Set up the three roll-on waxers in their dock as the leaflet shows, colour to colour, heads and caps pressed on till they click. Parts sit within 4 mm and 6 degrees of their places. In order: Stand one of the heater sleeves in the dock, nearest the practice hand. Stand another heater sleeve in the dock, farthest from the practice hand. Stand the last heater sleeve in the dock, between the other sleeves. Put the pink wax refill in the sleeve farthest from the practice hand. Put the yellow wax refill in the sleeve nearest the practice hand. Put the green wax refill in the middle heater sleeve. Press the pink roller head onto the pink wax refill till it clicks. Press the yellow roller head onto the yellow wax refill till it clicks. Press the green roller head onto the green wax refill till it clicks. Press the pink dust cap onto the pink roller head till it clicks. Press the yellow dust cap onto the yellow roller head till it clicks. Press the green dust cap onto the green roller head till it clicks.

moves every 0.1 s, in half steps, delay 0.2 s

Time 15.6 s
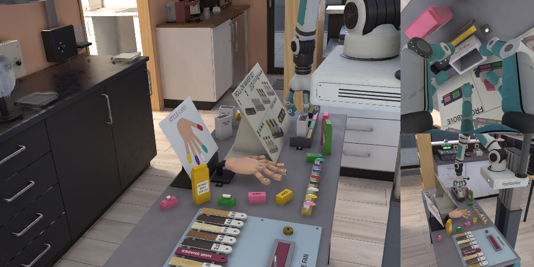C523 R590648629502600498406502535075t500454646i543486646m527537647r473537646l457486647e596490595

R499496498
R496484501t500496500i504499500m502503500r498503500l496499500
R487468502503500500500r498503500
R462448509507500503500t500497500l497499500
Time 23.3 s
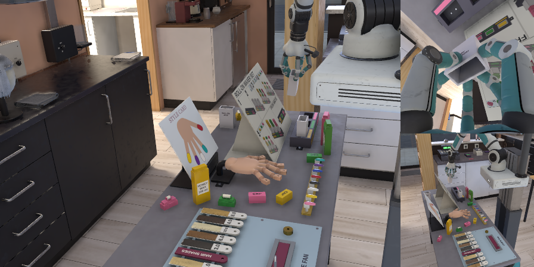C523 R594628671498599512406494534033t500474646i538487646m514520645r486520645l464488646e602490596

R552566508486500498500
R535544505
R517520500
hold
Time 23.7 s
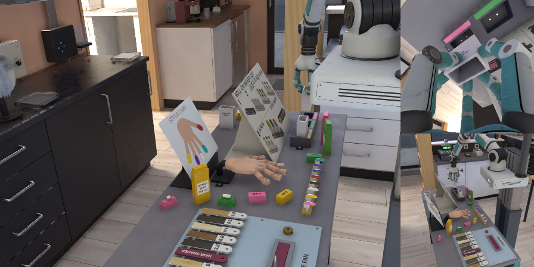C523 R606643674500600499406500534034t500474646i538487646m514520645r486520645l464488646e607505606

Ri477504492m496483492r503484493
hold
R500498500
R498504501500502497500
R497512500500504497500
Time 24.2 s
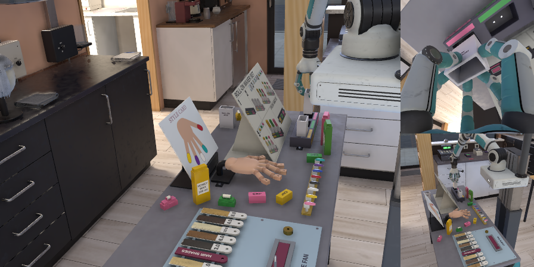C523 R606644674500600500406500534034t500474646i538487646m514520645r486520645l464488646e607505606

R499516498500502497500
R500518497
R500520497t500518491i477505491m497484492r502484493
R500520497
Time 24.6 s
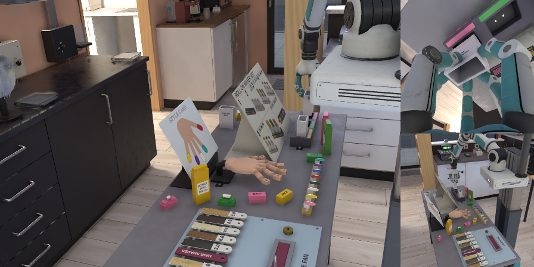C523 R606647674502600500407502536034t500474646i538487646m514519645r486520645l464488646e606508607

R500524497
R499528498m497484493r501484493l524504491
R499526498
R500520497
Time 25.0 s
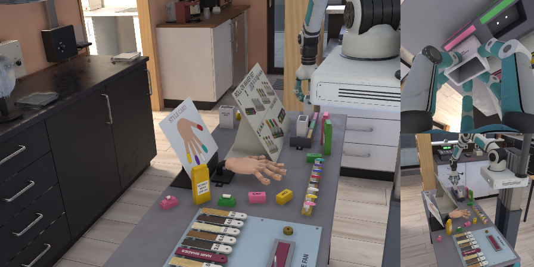C523 R606653674502600499407502536034t500474646i538487646m514520645r486520645l464488646e606512609

R502510499
hold
hold
Rt500493499i506498500m502503499r498503499l494498500
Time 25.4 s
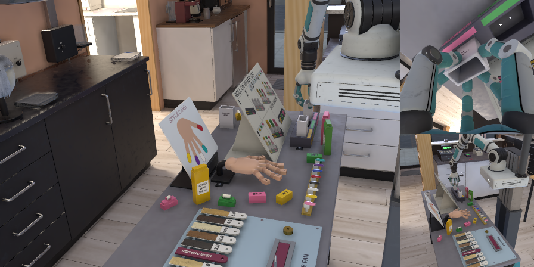C523 R606656674502600500407502536034t500474646i538487646m514519645r486520645l464488646e606515610

Rt500495498
Rt500495498i507498501
R500500497t500493499i508498501m503503499r497503499l493498501
Rt500492501i508498500m503504500r496504500l492498500
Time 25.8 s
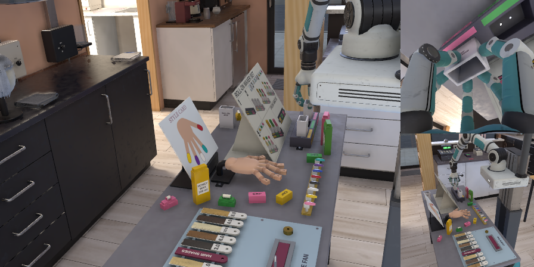C523 R606657674502600500407502536039t500469645i542486646m515521644r485522644l460486646e606515610

Rt500494502m504506501r495506501l492498500
Ri503499500m505507502r495507502l494498500
Rm505507502r495508502
Rm504506502r496506502
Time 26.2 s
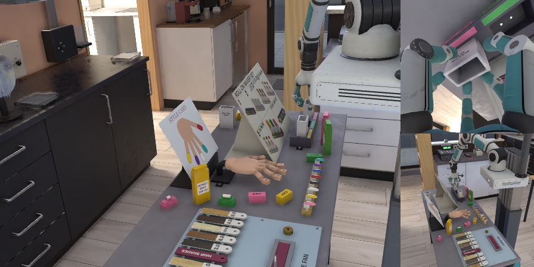C523 R606657674502600500407502536052t500461646i550484646m519526645r481526644l452484646e606515610

hold
hold
R500482497
R500466497
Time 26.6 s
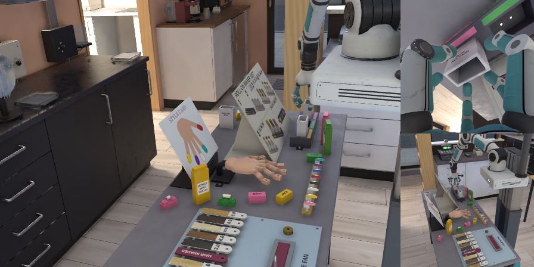C523 R606657674502600500407502536063t500461646i550483646m523532647r477533646l450483646e606515610

R495456496
R483454497503500500500
R459444497513492501500
R438432495524482503500
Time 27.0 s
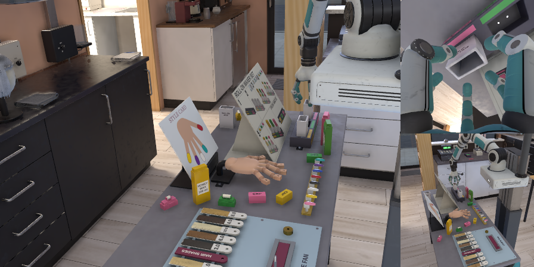C523 R605650674502600500407502536063t500461646i550483646m524533647r476533646l450483646e605508607

R425422494534470503500
R421422495540460501500
R419420496539452500500
R417418497537446496500
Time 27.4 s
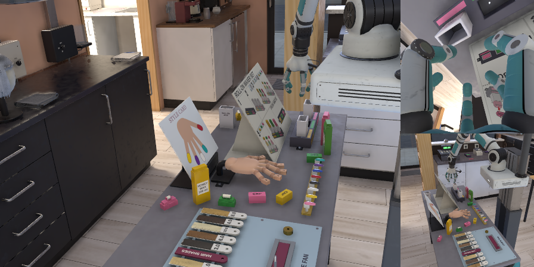C523 R591635674499598520402495519063t500461646i550483646m524533647r476533646l450483646e599492597

R416416498532442490500
R412416501527440486500
R407416504525438483500
R404422506522438482500
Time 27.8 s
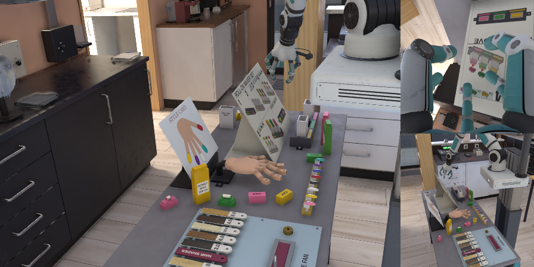C523 R572617675490590543403501476064t500461646i550483646m524533647r476533646l450483646e593480585

R396438509511440480500
R388456515498442477500
R382486520486446473500
R385518520476450473500
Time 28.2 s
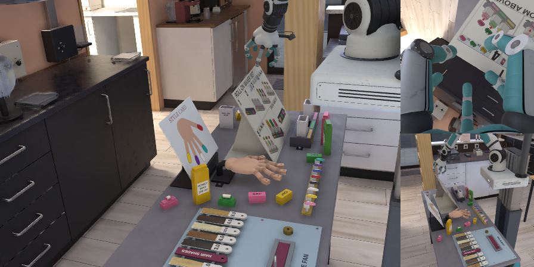C523 R550602677482587546425518437064t500461646i550483646m524533647r476533646l450483646e586477580

R402550517471458476500
R422568514471466479500
R444582507473478482500
R463594504475490486500
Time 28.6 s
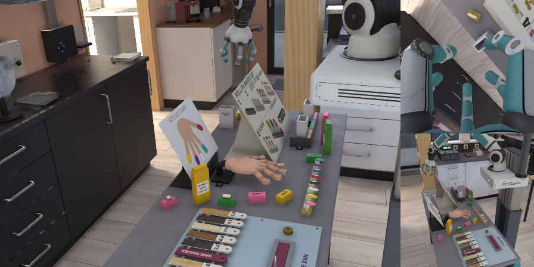C523 R527609681488596524455516412064t500461646i550483646m524533647r476533646l450483646e573496592

R477602499478498489500
R490604497481500491500
R501592494488500494500
R505570494495500496500
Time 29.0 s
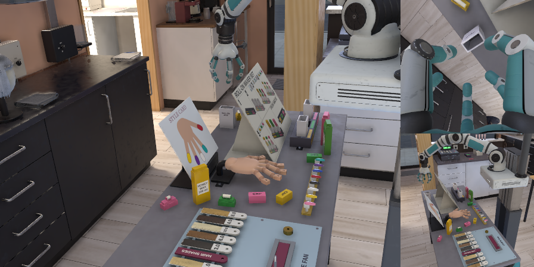C523 R519630681498600504463503407064t500461646i550483646m524533647r476533646l450483646e565523601

R507540495
R505516497
hold
hold
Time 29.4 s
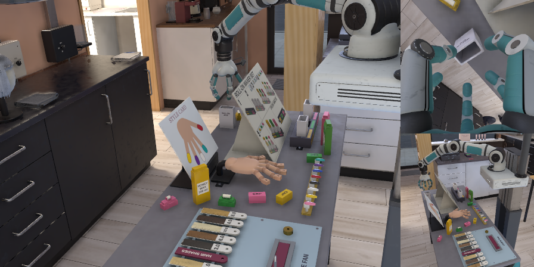C523 R520644680500600500464500407064t500461646i550483646m524533647r476533646l450483646e565532602

hold
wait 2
R502496496
hold
hold
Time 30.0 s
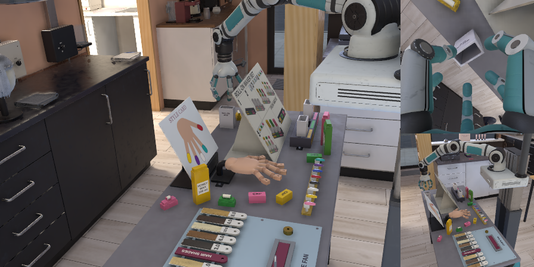C523 R520644680500600500463500407064t500461646i550483646m524533647r476533646l450483646e565532602

hold
R500512497t500502500i497501500m498497500r502498500l503501500
R500528497t500504500i495502500m497495500r503496500l505502500
R501542494
R500548497t500504500i495502500m497495500r502496500l504502500
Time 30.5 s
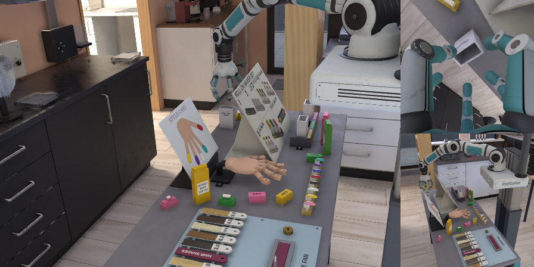C523 R520646680500600500463500407062t500462646i549484646m523532647r477532646l451484646e564534603

R500546497t500504500i495502500m497496500r502496500l504502500
R500536497t500504500m497496500r503496500l505502500
R500522497500500500500t500504501i495502500m496496500r503496500
R502512499t500504501i495501500m497496500r503496500l505501500
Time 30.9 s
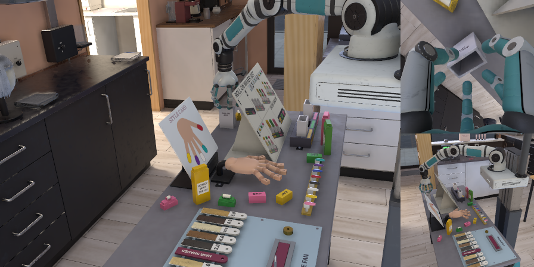C523 R520656680500600500463500407050t500467646i544486647m519526647r480528646l456486646e564543603

Rt500504500i495501500m497495500r503496500l505501500
Rt500506500i495501500m497495500r503496500
R500496497t500506500i499501500m498497500r503496500l505501500
Rt500501500m500500499r503496500l499500500
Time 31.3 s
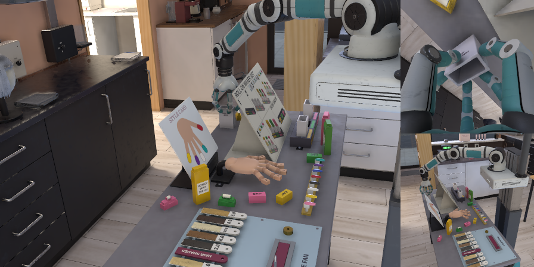C523 R520659680500600500463500407040t500472647i539487647m516522647r483523647l461487647e564546603

Rt500506496i491503497m494491495r505493496l509503497
Rt500512494i482505494m489484491r509486492l517506494
R500494497t500518491i475508490m485479487r513481487l524508490
R503482498i477507491m487480488r511483489
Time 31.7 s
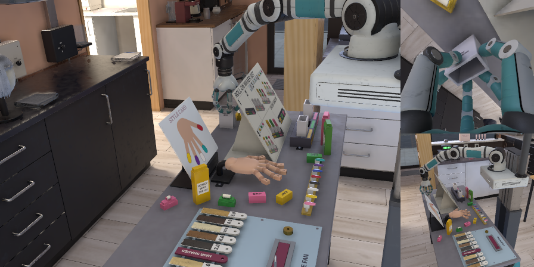C523 R520659680500600500463500407036t500473647i538488646m515521647r485521647l462488646e564545603

R503464498501500502500m489481488l523507491
R500438497505500504500
R498410497509500506500r508483490
R498394497514500510500
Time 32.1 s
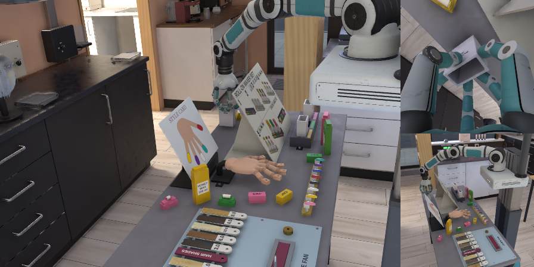C523 R520654680500600501463500407033t500474647i537488646m513520646r487520645l462488646e564537603

R498390497520500511500i478506491m491481489r508483491
R501390494525508514500
R504390492527518520500
R518392487526526523500
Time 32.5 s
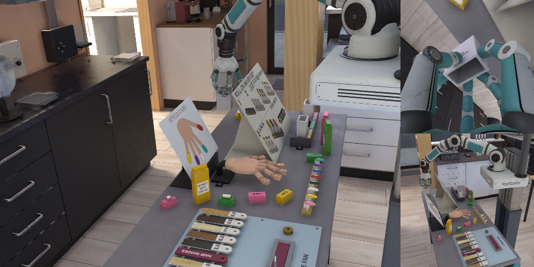C523 R519632680492599513462509408033t500474647i537488646m513520646r487520645l462488646e567510597

R538394481524536527500i477505491m492480489r507483491
R558398474521546529500
R571404469513552530500
R581414465507556531500
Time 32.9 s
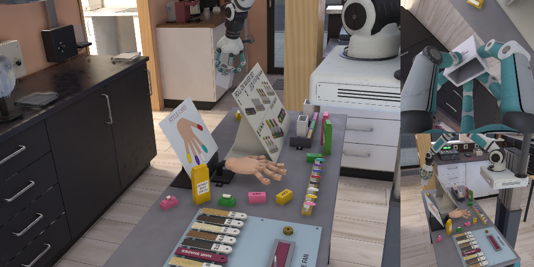C523 R524609678480591536439517422033t500474647i537488646m513520646r487520645l462488646e577485584

R591424463503558532500
R597442461499558530500m493480489r506482491l523506491
R602468460494556526500
R603500462489554522500
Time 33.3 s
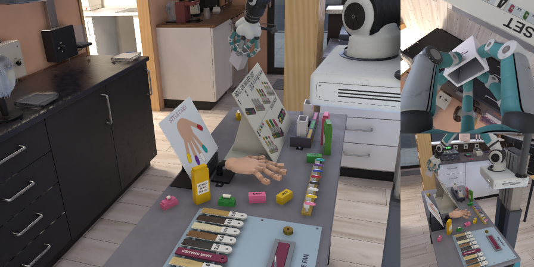C523 R542591671477584550410502456033t500474647i537488646m513519646r487520645l462488646e590469569

R598536465485554520500
R593562469480552517500t500517491m493480490r505483491
R585580472471550511500
R578590475465544505500
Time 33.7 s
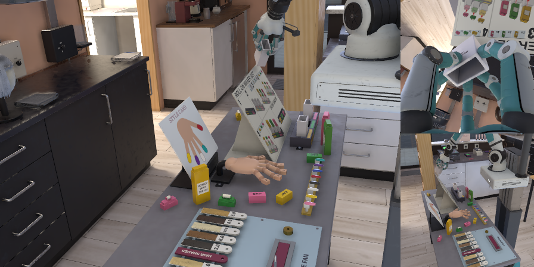C523 R566596662485586549402482501033t500474647i537488646m513519646r487520645l463488646e596466567

R571596479460534499500
R567598480457524494500m494480490r504483492l524506491
R565600481457512491500
R562600481463504492500
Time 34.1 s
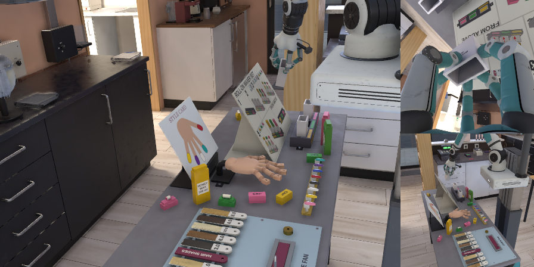C523 R580615657494596529406485530033t500473646i537488646m513519646r487520645l463488646e597475581

R558596481471500494500
R549582483480498497500
R538560485489500498500t500518491m495480490r503483492
R525536490
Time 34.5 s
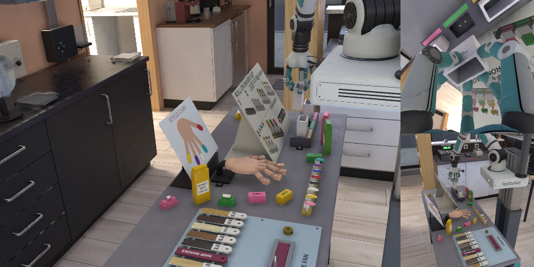C523 R594637653500600503406499535033t500473646i537488646m513519646r487520645l463487646e601490596

R510514493
hold
Rm496480491
hold
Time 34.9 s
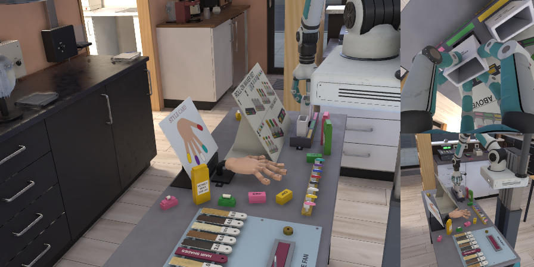C523 R598644651500600500406500535033t500473647i537488646m513519646r486519645l463487646e602494599

R502500499i476505490r502483493l524507490
R499508498499500498500
R497514500496500498500
R499520498
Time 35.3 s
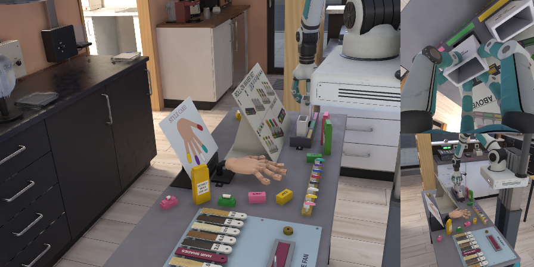C523 R598644651500600500406500535033t500473647i537487646m513519646r486520645l463487646e602495599

R499520498
R500522497
R500522497m497480491
R500526497
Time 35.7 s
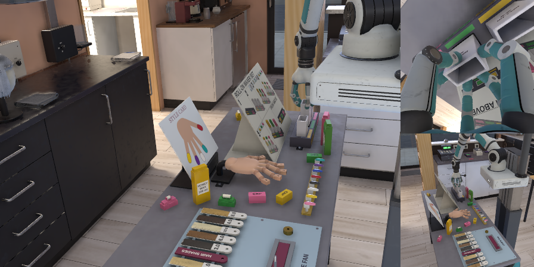C523 R597649652501600498406502535033t500473647i537487646m513519646r486520646l463488646e601499602

R500528497
R500524497
R500518497
Rm498481491r501483492
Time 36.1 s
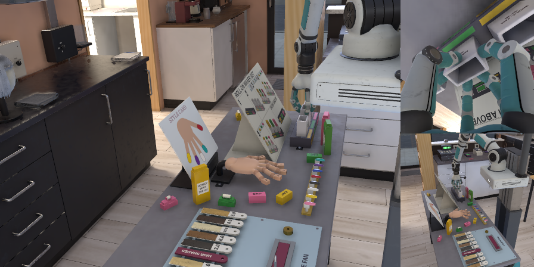C523 R598655651501600498406502535033t500473647i537487646m514519646r486520646l463488646e601503605

hold
Rr500484493
hold
Rt500494499i506498500m502503500r498503500l495498500
Rt500495498i505498500
Rt500495498
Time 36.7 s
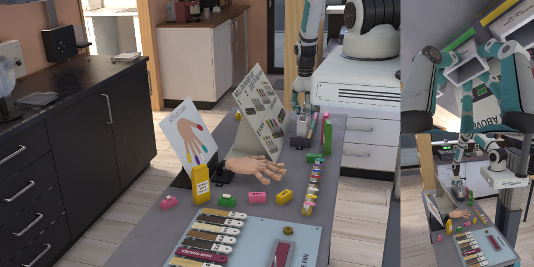C523 R598656651501600498406502535033t500473647i537487646m514519646r486519645l463487646e601504605

Rt500494498i506498499m503503499r497503499l494499499
Rt500495501i503499500m503503499r497503499l493499500
Rt500497502m503504500r497503499l492499500
R502500499t500500502i500500501m503505501r497505500l492499501
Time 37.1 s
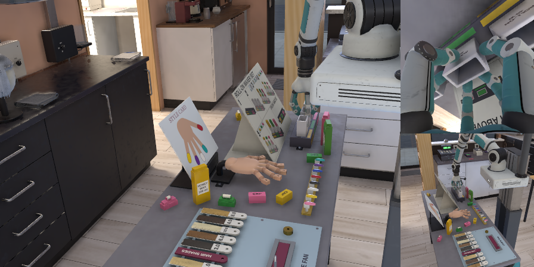C523 R597657651501600498406502535043t500466644i542485646m516522645r484522645l459486645e601504605

Ri500501501r497505501l494500501
Ri499502502l497500502
Ri499502501l499501501
Rl501501501
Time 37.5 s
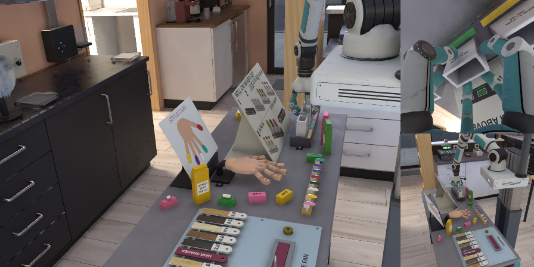C523 R598657651501600499406502535051t500465646i542485646m519526646r481527645l456485645e601504605

Ri499500499l503501500
Ri500499499l503501500
Rl503500500
hold
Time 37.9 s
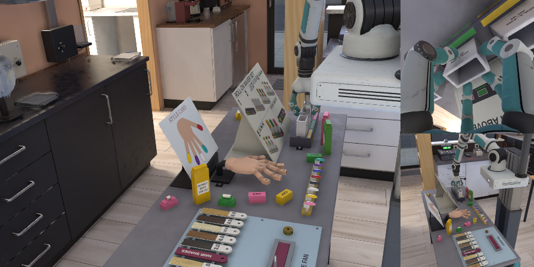C523 R598657652501600499406502535053t500465646i541486647m520527646r480528645l458486646e601504605

Rl499498499
Rl496498499
R500496497
R500482497l495500499
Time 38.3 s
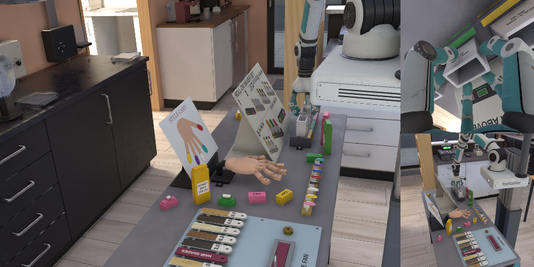C523 R598657652501600498406502535053t500465646i542486646m520527646r480528645l460485646e601504605

R499464496l494501500
R501460492501512502500l497501500
R506464488503530500500r500500501l501501501
R510470483504546499500i501500500
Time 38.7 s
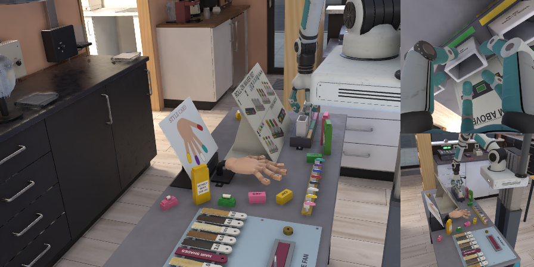C523 R598652651501600499408501539053t500465646i542486646m520527646r480528645l454486645e602500603

R511476480506556501500l503500501
R511480478507566503500m501501501r500499501l502500501
R513480476507574503500
R512482475508578504500
